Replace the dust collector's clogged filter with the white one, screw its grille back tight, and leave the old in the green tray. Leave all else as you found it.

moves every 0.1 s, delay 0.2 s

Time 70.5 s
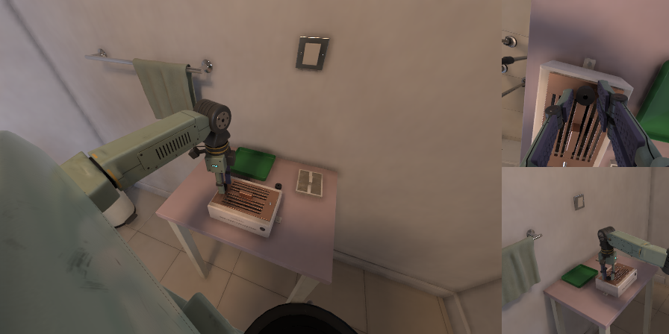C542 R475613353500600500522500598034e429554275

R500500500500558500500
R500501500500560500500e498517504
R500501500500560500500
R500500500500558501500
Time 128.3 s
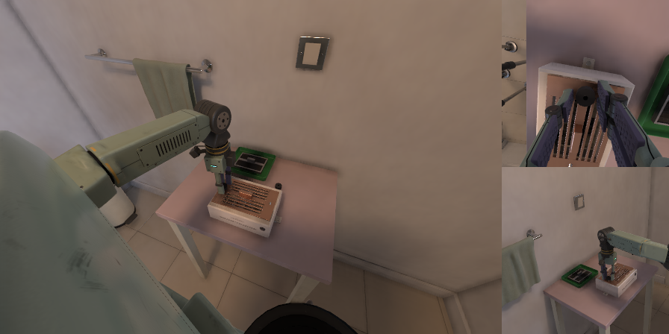C542 R475613353500600500507500600033e430549275

R500500500500472500500
R500500500500486500500
R500500500500495500500
R500500500
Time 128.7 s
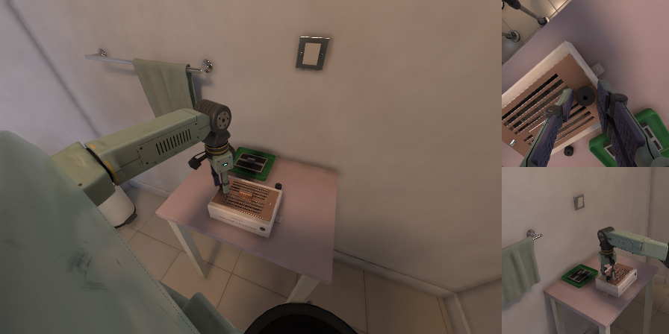C542 R475613353500600500442500581033e431547274

hold
R500500500500502500489
R500500500500509500500
R500500500500519500500
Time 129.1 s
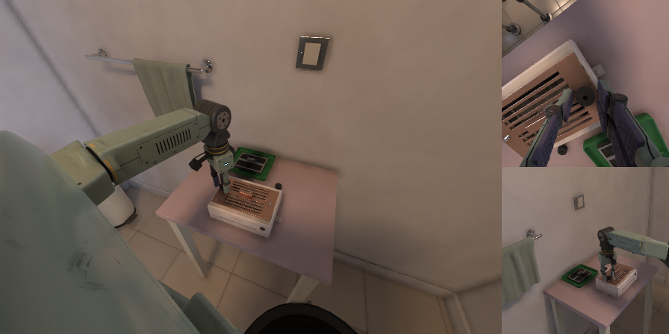C542 R475613353500600500440500580033e431547274

R500500500500536500500e496514503
R500500500500551500500
R500500500500558500500
R500501500500560500496
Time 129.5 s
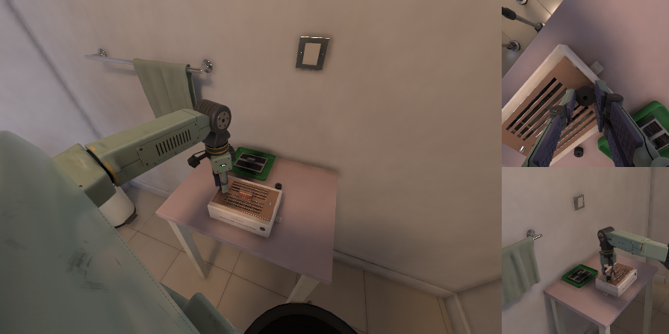C542 R475613353500600500467500594026e430550275

R500500500500560500500
R500500500500560500500
R500500500500559500500
R500500500500559500500
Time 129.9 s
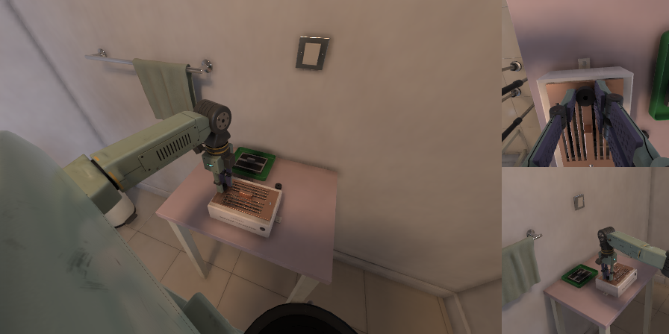C542 R475613353500600500552500585025e428557276

R500500500500559500500e498515503
R500500500500560500500
R500500500500559500500
R500500500500559500500
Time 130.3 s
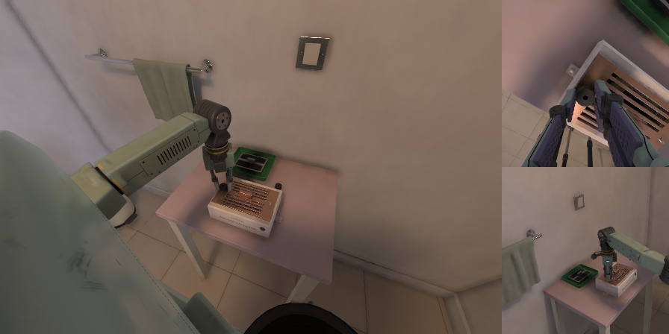C542 R475613353500600500599500513025e427563277

R500500500500560500500e501496500
R500500500500558500500
R500500500500559501500
R500500500500560501500e500502501
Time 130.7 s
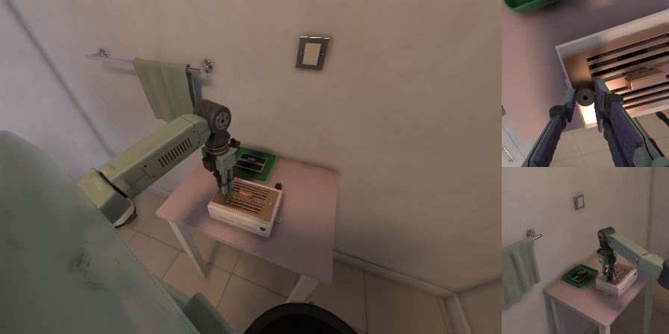C542 R475613353500600500572500430025e427566278

R500500500500558500500e500491497
R499500500500560500500
R499500500500559500500
R500500500500559500500e500506502
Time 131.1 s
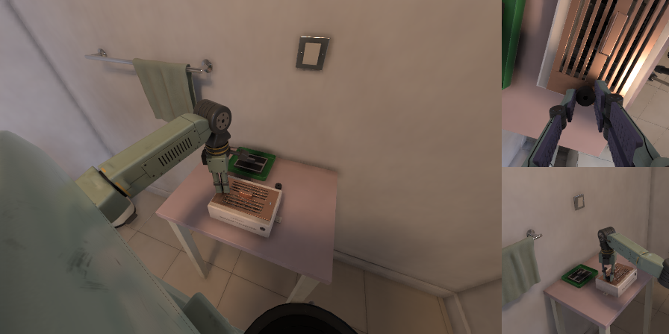C542 R475613353500600500480500402025e427565278

R500500500500559500500e501492499
R499500500500559500500
R499500500500559501500
R500500500500556501500
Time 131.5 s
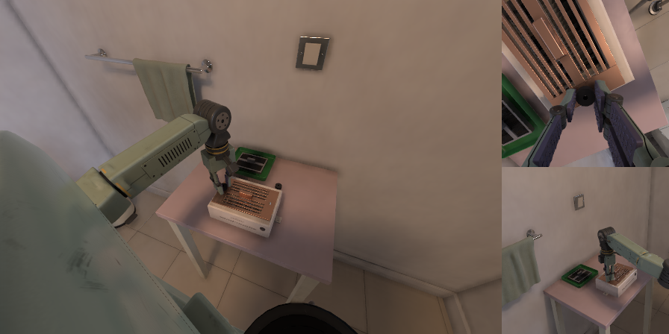C542 R475613353501600500411500455025e427565278

R500500500500543500500
R499500500500528500500
R499500500500515500500
hold
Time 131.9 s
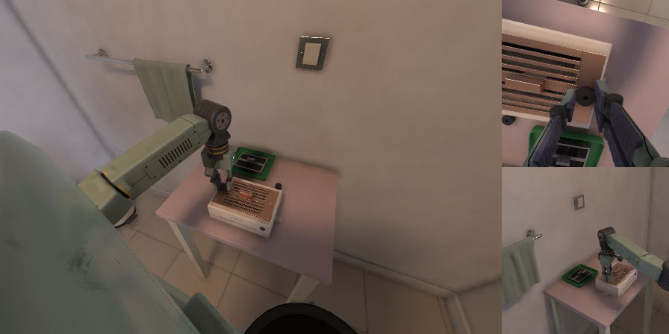C542 R475613353500600500403500526025e427569279

hold
R500500500500491500510
R500500500500479500508
R499500500500463500500
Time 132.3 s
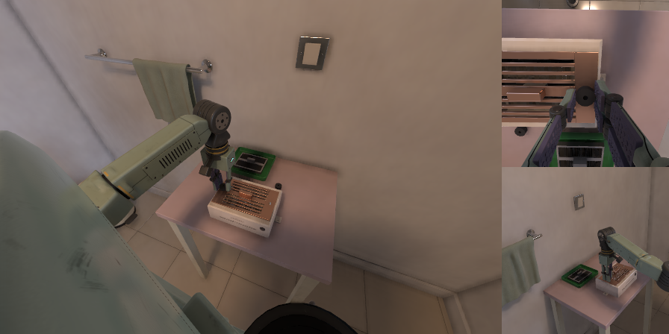C542 R475613353500600500405500533025e427569279

R500500500500449500500
R500500500500443500500
R500500500500441500500
R500500500500440500500
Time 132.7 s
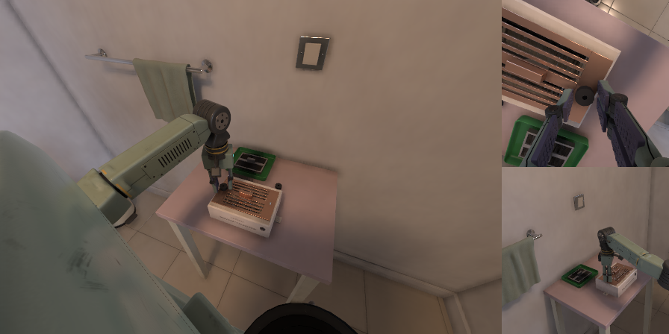C542 R475613353500600500402500483034e427567278

R500500500500440500500
R500500500500441500500
R500500500500440500500
R501500500500441500500
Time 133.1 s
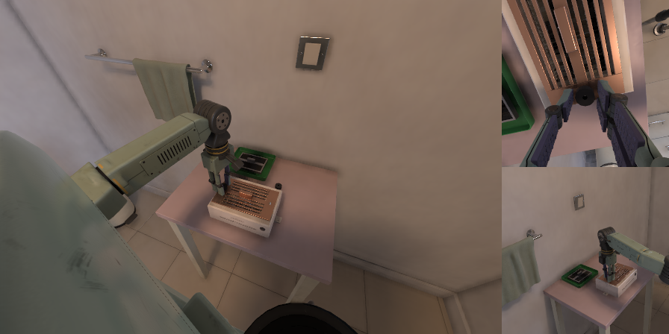C542 R475613353500600500452500412033e427561277

R500500500500440500500
R500500500501442500500
R500500500501441500500
R500499500500441500500
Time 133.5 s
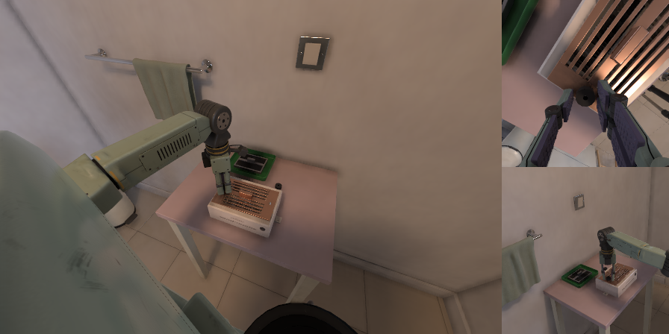C542 R475614353500600500549500413033e429554276

R500500500500442500500e501496499
R500500500500440500500
R500500500500441500500e500500500
R500499500500441500500e499502500
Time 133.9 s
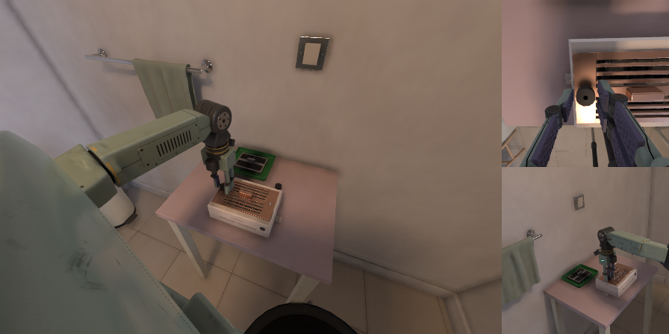C542 R475613353500600500596500473033e430550275

R500500500501442500500e499501499
R500500500501442500500e499502499
R500500500500441500500
R500500500500440500500e500501501
